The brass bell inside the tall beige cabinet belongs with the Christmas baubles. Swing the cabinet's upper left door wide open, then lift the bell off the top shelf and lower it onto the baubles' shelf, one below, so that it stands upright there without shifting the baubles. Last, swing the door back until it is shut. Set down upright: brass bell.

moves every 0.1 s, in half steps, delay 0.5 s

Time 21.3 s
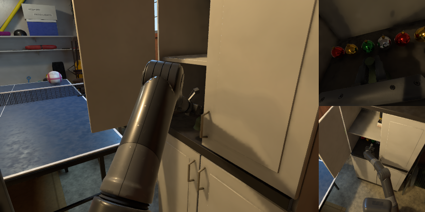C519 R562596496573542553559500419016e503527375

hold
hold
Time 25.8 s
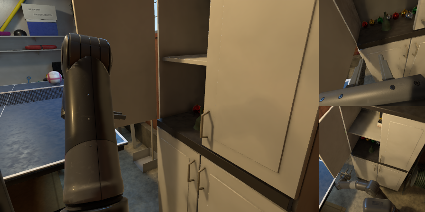C519 R454586462578533554557500418033e459510361

R391498516504500493500
R395498532504500493500
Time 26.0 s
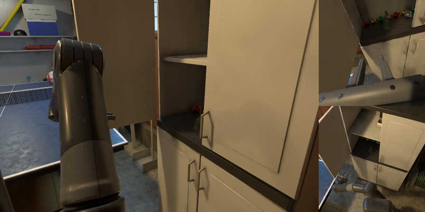C519 R440585460579531553556500417033e450515364

R404498551506500491500
R417500567506500491500
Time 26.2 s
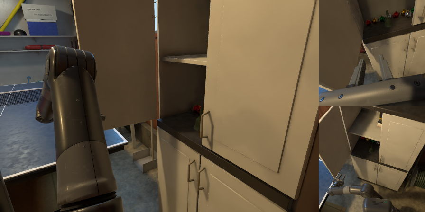C519 R431585459579530553555500417033e448517365

R434500578507500490500
R449498582507500490500
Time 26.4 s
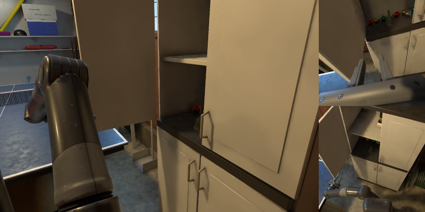C519 R420585460580528553555500416033e441522368

R465500569506500491497
R479500550504498493500
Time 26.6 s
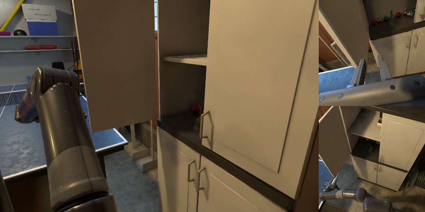C519 R409585464581525553555500416030e433529370

R492498528
hold
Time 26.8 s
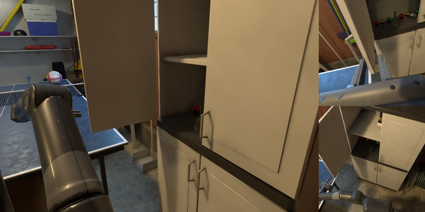C519 R401585471582522553554500416030e425540373

hold
hold
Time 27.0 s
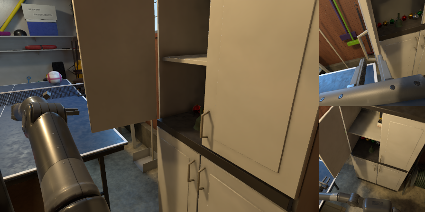C519 R396585479583518553553500415030e418554376

hold
hold
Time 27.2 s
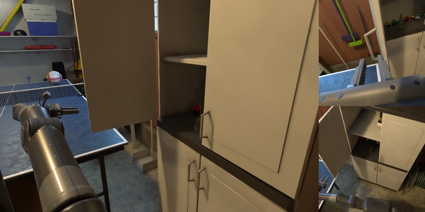C519 R394585483583516553554500416028e413566378

R520502514
R540506528500502500500
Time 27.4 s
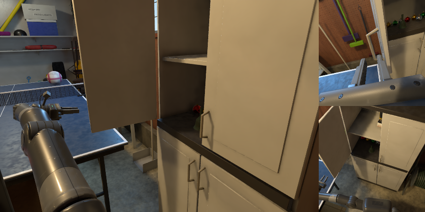C519 R394585484583515554554500416027e412569378

R554508537
R551510534
R552506532
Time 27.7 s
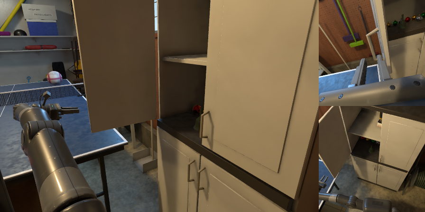C519 R394585484583515554554500416027e412569378

R548508531
R541508527
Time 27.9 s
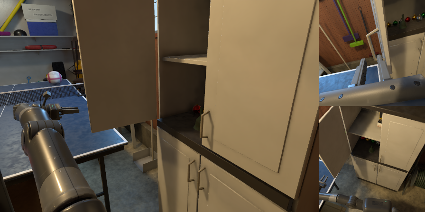C519 R395585485583515554554500416027e413568378

R534506522
R521504513
